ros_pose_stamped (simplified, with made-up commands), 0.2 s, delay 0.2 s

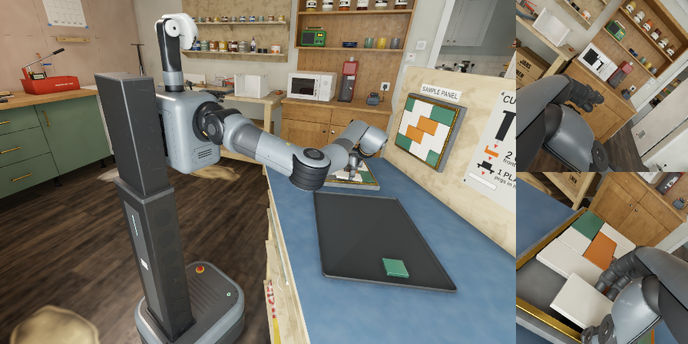R 524 -464 45, 0 8 -100, 84 54 4, 46, tips 16 13 124, 26 75 124, 6 75 125, -13 42 57. L 493 277 251, 67 -73 -15, -74 -67 -7, 96, tips 17 13 122, 29 -106 123, 6 -107 125, -18 -107 121. Base. Camera -432 -787 509, 68 58 -45, 66 -75 2
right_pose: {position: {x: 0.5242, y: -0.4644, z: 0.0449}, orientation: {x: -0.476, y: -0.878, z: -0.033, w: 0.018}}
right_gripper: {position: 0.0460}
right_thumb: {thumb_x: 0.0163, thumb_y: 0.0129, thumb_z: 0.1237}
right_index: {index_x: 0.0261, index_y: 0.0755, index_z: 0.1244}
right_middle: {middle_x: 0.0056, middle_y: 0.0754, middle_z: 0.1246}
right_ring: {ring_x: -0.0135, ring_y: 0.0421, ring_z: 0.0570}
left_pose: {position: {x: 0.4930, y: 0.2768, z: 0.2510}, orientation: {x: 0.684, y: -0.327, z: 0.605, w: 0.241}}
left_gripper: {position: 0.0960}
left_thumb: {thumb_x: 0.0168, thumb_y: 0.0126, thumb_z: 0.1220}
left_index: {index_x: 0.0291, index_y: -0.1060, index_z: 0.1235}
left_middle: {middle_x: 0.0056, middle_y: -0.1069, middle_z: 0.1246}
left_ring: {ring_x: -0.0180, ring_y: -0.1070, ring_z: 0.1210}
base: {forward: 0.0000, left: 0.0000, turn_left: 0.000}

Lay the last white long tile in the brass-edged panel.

right_pose: {position: {x: 0.5243, y: -0.4654, z: 0.0447}, orientation: {x: -0.477, y: -0.878, z: -0.033, w: 0.017}}
right_gripper: {position: 0.0493}
right_thumb: {thumb_x: 0.0163, thumb_y: 0.0117, thumb_z: 0.1237}
right_index: {index_x: 0.0262, index_y: 0.0768, index_z: 0.1246}
right_middle: {middle_x: 0.0056, middle_y: 0.0766, middle_z: 0.1247}
right_ring: {ring_x: -0.0133, ring_y: 0.0417, ring_z: 0.0573}
left_pose: {position: {x: 0.4931, y: 0.2769, z: 0.2510}, orientation: {x: 0.684, y: -0.327, z: 0.605, w: 0.241}}
